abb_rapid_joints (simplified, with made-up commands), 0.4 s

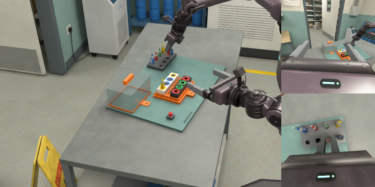R joints 102 64 -116 80 -57 -9 -48, 598 -482 87, 38 -19 -91, -44 -90 0, 14. L joints -8 37 50 143 -67 12 -103, 425 219 375, 73 -68 -7, -69 -73 -3, 110. Torso joints 741. Base. Camera 454 1279 1087, 14 -80 -59, -99 -13 -5
T_ROB_R: MoveAbsJ [102.2,64.1,-116.1,80.2,-57.2,-9.2,-48.4], v10, fine, tool0;
T_ROB_R: g_MoveTo 13.9;
T_ROB_L: MoveAbsJ [-8.0,36.7,49.7,143.2,-66.6,11.8,-103.5], v10, fine, tool0;
T_ROB_L: g_MoveTo 110.0;
Set_torso [741.3];
Set_base [0.0,0.0,0.0];

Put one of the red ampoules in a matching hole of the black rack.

T_ROB_R: MoveAbsJ [108.3,63.8,-115.9,91.2,-63.7,-11.2,-41.7], v200, fine, tool0;
T_ROB_R: g_MoveTo 11.9;
T_ROB_L: MoveAbsJ [-7.8,36.9,49.6,143.2,-66.5,11.8,-103.3], v10, fine, tool0;
Set_torso [740.5];
Set_base [-0.1,0.0,0.0];
